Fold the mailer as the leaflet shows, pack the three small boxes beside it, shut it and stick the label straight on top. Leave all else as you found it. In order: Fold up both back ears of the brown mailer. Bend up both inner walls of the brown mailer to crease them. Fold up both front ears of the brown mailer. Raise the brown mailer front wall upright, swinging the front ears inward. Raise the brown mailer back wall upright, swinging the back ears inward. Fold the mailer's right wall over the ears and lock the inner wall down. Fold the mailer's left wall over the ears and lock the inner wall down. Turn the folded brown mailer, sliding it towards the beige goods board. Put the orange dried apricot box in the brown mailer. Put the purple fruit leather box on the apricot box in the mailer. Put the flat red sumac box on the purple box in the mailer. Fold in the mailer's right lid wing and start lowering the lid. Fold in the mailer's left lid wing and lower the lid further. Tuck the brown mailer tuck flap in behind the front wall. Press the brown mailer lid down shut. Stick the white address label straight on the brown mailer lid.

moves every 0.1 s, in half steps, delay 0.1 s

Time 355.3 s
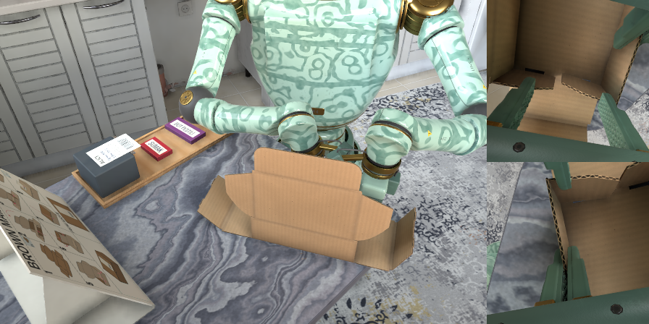C541 R539682420540591486465501406003e463649473 L551675402490599506535498594073e617643432

hold
hold
R500502500
R496498501499500503500
R490490503499500504500
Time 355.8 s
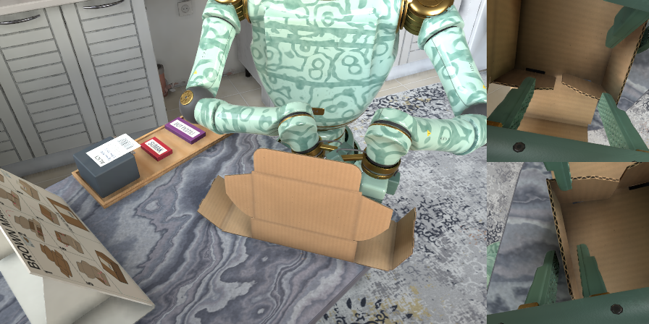C541 R539682420540591486465501406023e463649473 L551675402490599506535498594072e617643432

R481474506501502504500
R468448510503504501500
R458438513504510501500
R452454515507520502500
R450476514511528503500
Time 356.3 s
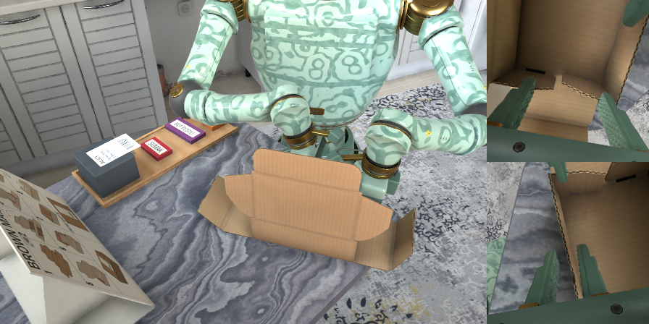C541 R533672423538591485462501408023e457642471 L551675402490599506535498594072e617643432

R446488515515534502500
R443492513516536503500
R444494515516536503500
R446492515516534503500
R446494515516536503500
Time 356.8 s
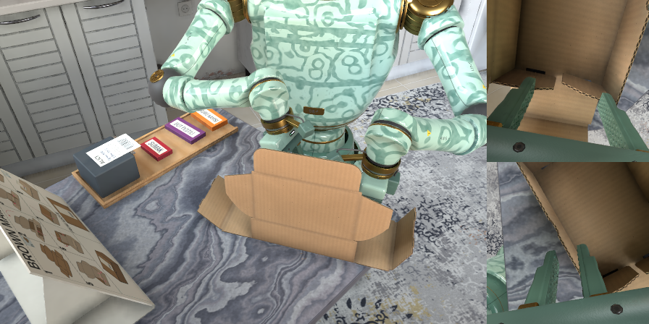C541 R519667427531594486437510423023e445636474 L551675402490599506535498594072e617643432

R443494513514536504500e464474518
R443494513513536502500e464476520
R446492515515534502500e464472518
R448494514515534502500
R447496512513534502500
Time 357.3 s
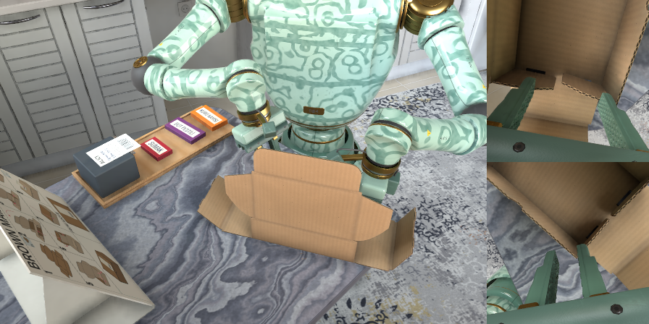C541 R505664431526596489415517449023e435629479 L551675402490599506535498594072e617643432

R445502513514536498500
R445506513512536492500
R447510510509536489500
R447514510508534487478
R447516512510534486500
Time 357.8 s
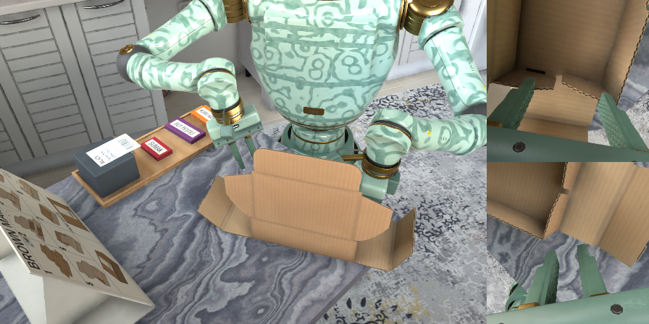C541 R491664435527596491405525481023e426626489 L551675402490599506535498594072e617643432

R445514513510536486500
R447514510508536487500
R447514510508536487500
R447516512508534487500
R451514511507532489500
